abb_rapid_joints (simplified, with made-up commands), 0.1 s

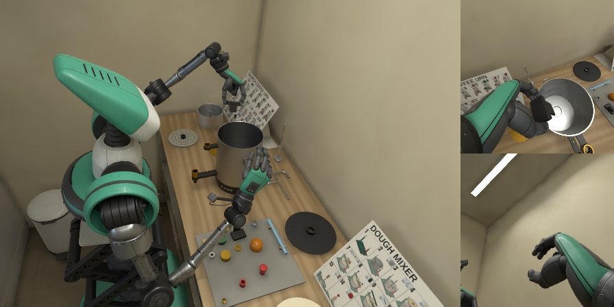R joints 13 23 -11 122 1 21 81, 478 -93 395, 39 87 31, 35 -46 82, 30, tips 15 24 124, 24 69 126, 7 69 126, -10 40 66, -22 39 60. L joints 81 59 -34 97 88 -100 45, 505 266 375, -19 -43 -88, -98 -2 22, 51, tips 15 -13 124, 24 -79 125, 7 -80 125, -10 -43 56, -22 -42 51. Torso joints 231. Base. Camera 140 -808 1034, 25 73 -64, 96 -28 6
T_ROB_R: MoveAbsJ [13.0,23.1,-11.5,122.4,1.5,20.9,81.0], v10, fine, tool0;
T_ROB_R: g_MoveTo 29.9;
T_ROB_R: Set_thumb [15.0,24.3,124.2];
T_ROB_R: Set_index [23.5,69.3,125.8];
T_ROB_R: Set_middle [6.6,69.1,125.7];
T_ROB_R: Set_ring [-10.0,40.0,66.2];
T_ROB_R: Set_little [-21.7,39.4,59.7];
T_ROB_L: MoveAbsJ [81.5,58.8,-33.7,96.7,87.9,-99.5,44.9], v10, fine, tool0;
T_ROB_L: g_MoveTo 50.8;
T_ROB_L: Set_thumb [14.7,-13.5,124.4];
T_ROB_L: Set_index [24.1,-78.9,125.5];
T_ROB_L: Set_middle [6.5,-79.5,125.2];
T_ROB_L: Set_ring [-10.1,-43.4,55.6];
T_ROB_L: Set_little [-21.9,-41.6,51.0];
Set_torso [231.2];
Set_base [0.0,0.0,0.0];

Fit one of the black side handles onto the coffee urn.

T_ROB_R: MoveAbsJ [12.9,23.1,-11.5,122.4,1.5,20.9,81.0], v10, fine, tool0;
T_ROB_R: Set_thumb [15.0,23.8,124.1];
T_ROB_R: Set_index [23.4,69.7,125.8];
T_ROB_R: Set_middle [6.6,69.2,125.6];
T_ROB_R: Set_ring [-10.0,40.7,65.6];
T_ROB_R: Set_little [-21.6,39.5,59.4];
T_ROB_L: MoveAbsJ [79.1,64.2,-35.4,103.1,79.5,-97.1,38.3], v300, fine, tool0;
T_ROB_L: g_MoveTo 35.8;
T_ROB_L: Set_thumb [16.2,-33.9,121.3];
T_ROB_L: Set_index [22.5,-69.4,124.3];
T_ROB_L: Set_middle [5.9,-68.7,123.1];
T_ROB_L: Set_ring [-10.3,-43.7,55.4];
T_ROB_L: Set_little [-21.1,-40.7,51.7];
